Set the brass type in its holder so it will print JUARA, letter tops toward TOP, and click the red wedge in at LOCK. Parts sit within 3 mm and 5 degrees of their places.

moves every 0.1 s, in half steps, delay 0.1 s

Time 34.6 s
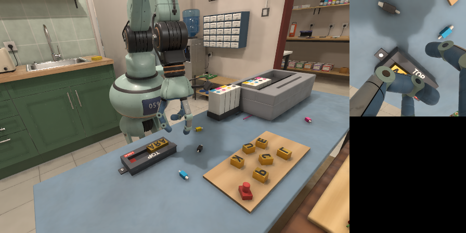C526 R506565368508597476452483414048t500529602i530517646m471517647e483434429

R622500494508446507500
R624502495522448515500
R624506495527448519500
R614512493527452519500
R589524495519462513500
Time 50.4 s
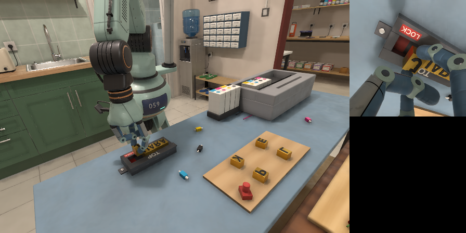C526 R464576358502600500579498561033t500529602i520510647m479510647e465445411

R500514500
R500512500
R502510501
R503506503
R505502504
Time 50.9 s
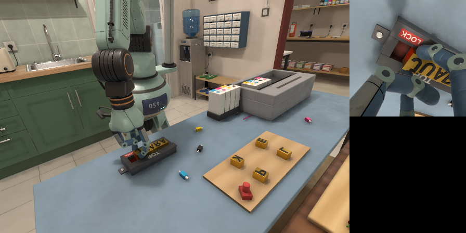C526 R465580359502600500579498561033t500529602i520510647m479510647e466447409

hold
hold
hold
hold
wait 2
Ri509505500m490506500
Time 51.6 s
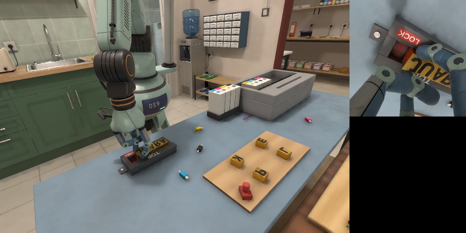C526 R465580359502600499579498562033t500529602i520509647m479510647e466446409

Ri507504498m492505499
Ri507504498m492505498
Ri509505499m493504499
Ri505504501m497502500
Ri502503501m499501501
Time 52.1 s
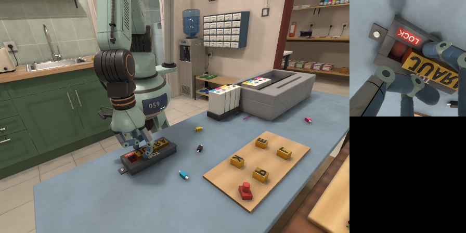C526 R465580359502600499579498562049t500529602i530516646m469516646e466446409

Rm501500501
hold
Rm501500500
hold
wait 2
R500490500
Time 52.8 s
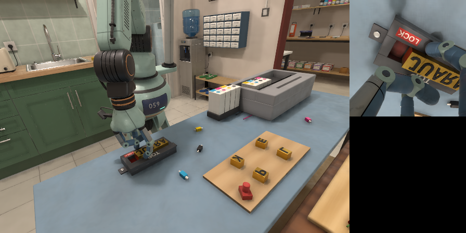C526 R465580359502600499579498562049t500529602i530517646m470517647e466446409

R503476499
R508456496500498500500
R519442490496498500500
R550444474483500500500
R584456459470502500500
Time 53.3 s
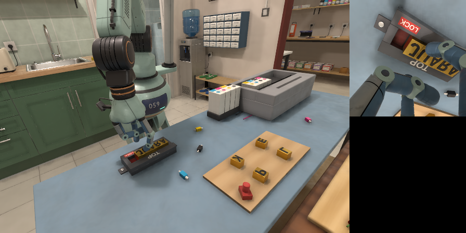C526 R468569357502600496578501562049t500529602i530517646m470517647e468440416

R604474449458512493500
R609486447456524486500
R610492445471532481500
R613496442491536479500
R615498436514538484500
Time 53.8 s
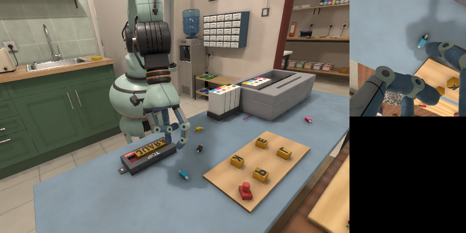C526 R500563341508594466591507541049t500529602i530517646m470517647e480441418

R614500436535538492500
R600502443541536498500
R584506452537532503500
R575510460530528505500
R564524466519526505500
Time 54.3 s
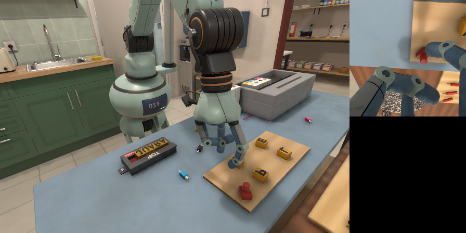C526 R524564328502600494599499512049t500529602i530517646m470517647e493467402

R549534471509522503500
R530534483502514501500
R508524495499506497500
R500512500499502497500
hold
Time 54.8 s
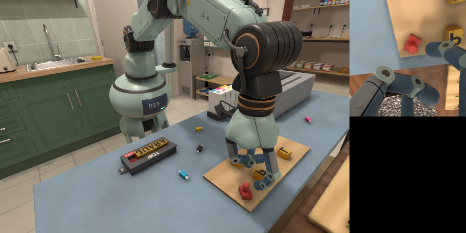C526 R532571324500600501600500498049t500528602i530517646m470517647e497482398

R501500498
hold
R500502500500498500500
R499514502500494500500
R499526502498492499500
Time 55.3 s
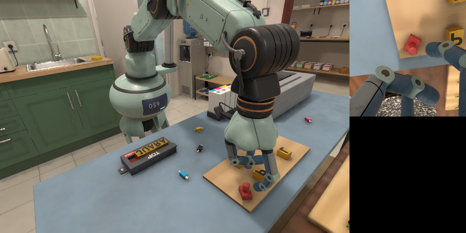C526 R533572324500600500600500499049t500529602i530517646m470517647e497482398

R499532502498492499500
R500530500
R500526500
R500516500
hold
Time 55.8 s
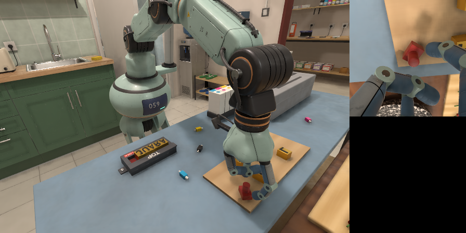C526 R533579324500600500600500503049t500529602i530517646m470517647e498485397

R500502500
hold
hold
Ri492495501m509495501
Ri493496502m507496502
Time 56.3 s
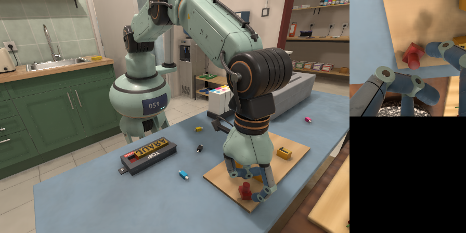C526 R533580324500600500600500503048t500529602i530517646m471516647e498485397

Ri493496502m507496502
Ri492496501m509496500
Ri490495499m510495499
Ri489494498m511494498
Ri492495498
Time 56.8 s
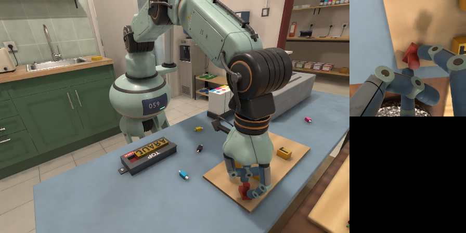C526 R533580324500600500600500503028t500529602i517510648m484509648e498485397

Ri493496498m506497498
Ri490495497m509496497
Ri487496496m512496496
Ri485497495m514496494
Ri483498493m517497493
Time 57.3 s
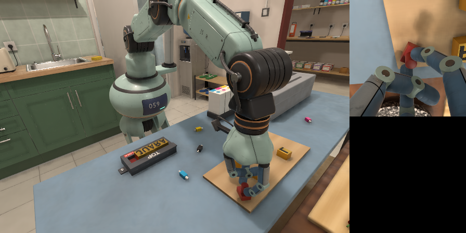C526 R533579324500600500600500503022t500529602i513505648m486505648e498485397

Ri481499491m519498491
R500490500i481502492m520500491
R497476501
R493452502
R485434507498500499500
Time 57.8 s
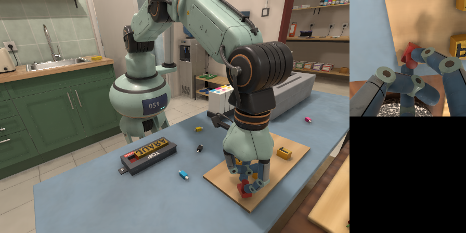C526 R532574324500600499600500503023t500529602i513507648m487507648e497481398

R459442519488498498500
R434460529477494494500
R420470538471490491500
R403478547462482494500
R392488554456472498500
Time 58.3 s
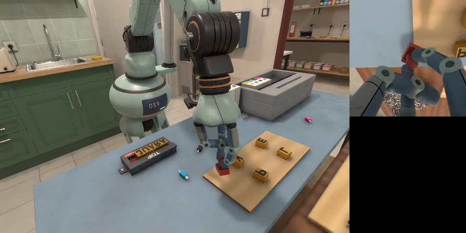C526 R514563331507597477599495513023t500529602i513507649m487507648e486451411

R383492557465468508500
R381494556485468518500
R378496553512468524500
R381498550534470523500
R384504547547470517500
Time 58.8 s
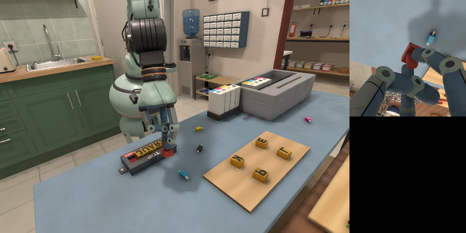C526 R482562346503596474590508542023t500529602i513507649m487507648e473437420

R388510544551472512500
R412526536536476507500
R439540526518480503500
R468540516507486503500
R490528505
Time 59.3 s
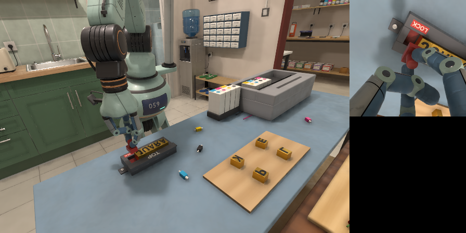C526 R461569355500600500579500561023t500529602i513507649m487507648e464442413

R499516502502498501500
hold
hold
hold
hold
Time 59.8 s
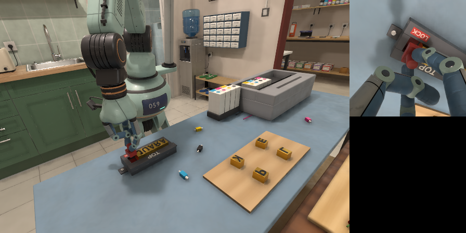C526 R461571355500600500578500562023t500528602i513507649m487507648e464443412

R500506500499504502500
R500510500499510504500
R500512500498512506500
R500510500
R500510500
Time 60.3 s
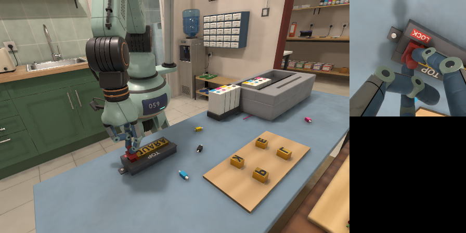C526 R461573355497600499582503557023t500529602i513507649m487507648e465444411

R500510500
R502510501
R501510503
R499510502
R500512500
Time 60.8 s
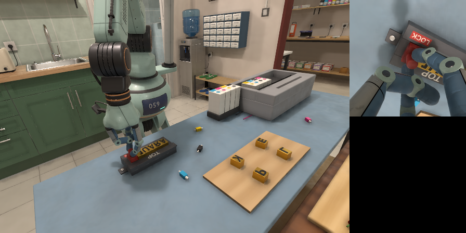C526 R461576356497600499582503557023t500529602i513507649m487507648e465446410

R500512500
R500510500
R500510500
R500512500
R500514500
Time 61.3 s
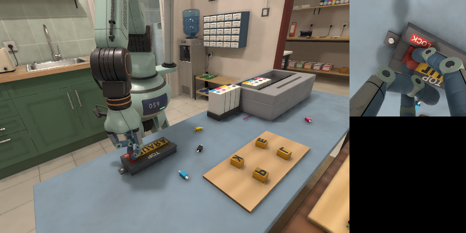C526 R461578356497600499582503557023t500528602i513508648m487507648e465447409

R500518500i495497496m505498497
R500520500i493496495m506497496
R498524499i490495494m509496496
R498520499i487495494m512497496
R498524499i486497496m513498497
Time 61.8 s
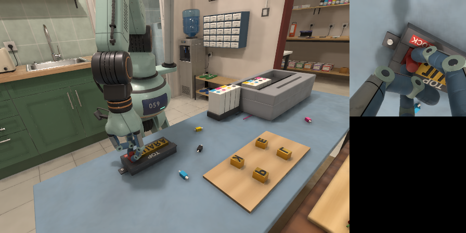C526 R461580356497600499582503557022t500529602i514505646m487505646e465448407

R499502497500500500500i487500497m513501498
R496502499
Ri494500499m503501499
R499506502i490498497m504500497
Ri486497496m506499496
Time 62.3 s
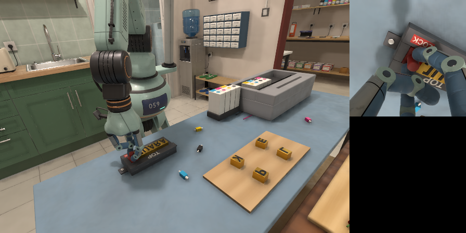C526 R461580356497600499582503557023t500529602i514507648m487506648e465448408

Ri485497495m509499495
Ri484498494m513498495
R500500500502502501500i482497492m516498494
R500494500
R500488500
R500486500
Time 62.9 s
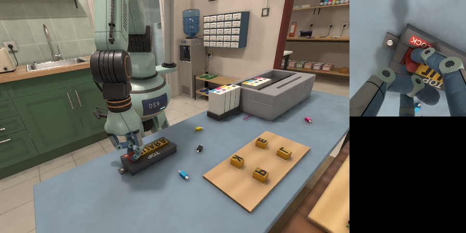C526 R461579356497600500582502557023t500528602i512507648m486506648e465447408

R501486498
hold
hold
hold
R500494500i508505500m491505500
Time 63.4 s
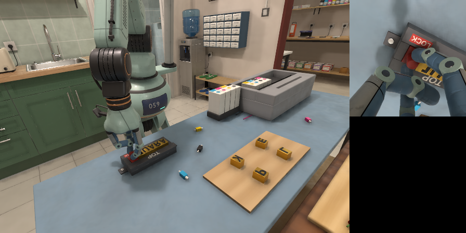C526 R461578356497600500582503557023t500529602i513507649m486507648e465447409

Ri507504499m493504499
Ri507504499m493504499
Ri508504499m491505499
Ri509505499m490506500
Ri509505499m492506500
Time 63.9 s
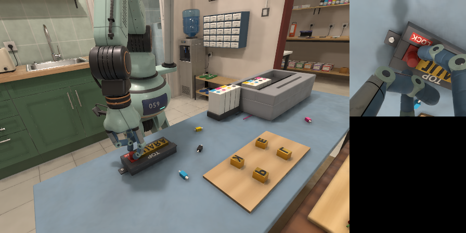C526 R461577356497600500582503557040t500529602i523513647m475513647e465446409

hold
hold
hold
hold
R500492500t500489518i495497500m505497500
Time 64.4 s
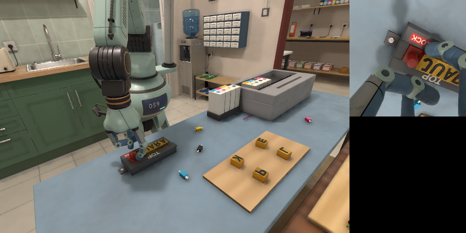C526 R461577356497600500582502557048t500529602i529517647m471517647e465447409

R500484500t500456540i505503500m495503500
R499470502499500504500t500430540i516509500m484509500
R501456503496500505500t500430525i527516500m473516500
R502440501488500504500t500442508i532519500m468518500
R502432501480498503500t500458501i529517499m471517499
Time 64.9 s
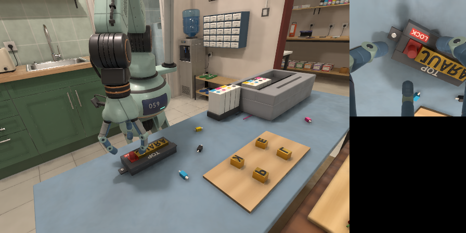C526 R461567356494600495582507556100t500447649i553530648m447530648e466440416

R500428504470498501500
R499426504460498500500
R498426506451498499500t500493499
R498428506449498498500t500496499
R500432504449498498500t500497499
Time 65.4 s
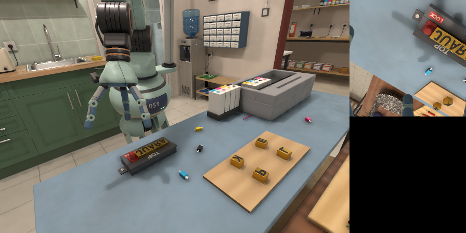C526 R461547356496591458581528551142t500419647i571541646m429541647e466425439

R499440502449498498500
R499452504456498498500
R497464503464498499500
R499480502475498499500
R500492500483500500500
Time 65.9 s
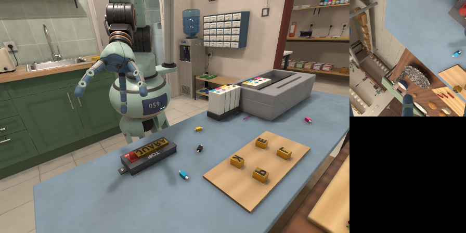C526 R461535356498569428581543540142t500418647i571541646m429541647e465420450

hold
R500502500498500499500
hold
R500500500
hold
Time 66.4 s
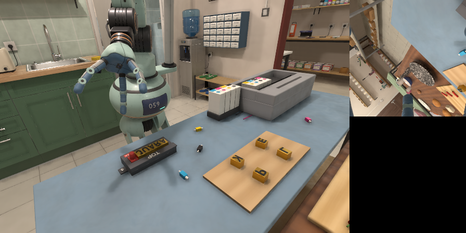C526 R461535356498567425581544538142t500418647i571541646m429541647e465420450

hold
hold
hold
hold
hold
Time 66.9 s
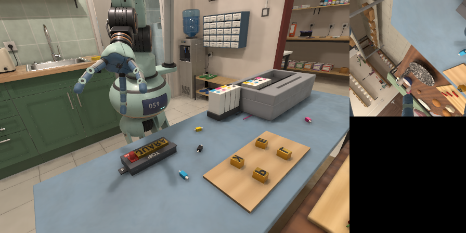C526 R461535356498567425581544538142t500418647i571541646m429541647e465420450

hold
hold
hold
hold
hold
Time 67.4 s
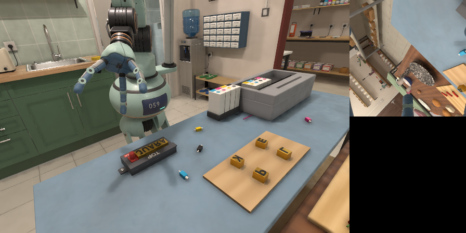C526 R461535356498567425581544538142t500418647i571541646m429541647e465420450

done
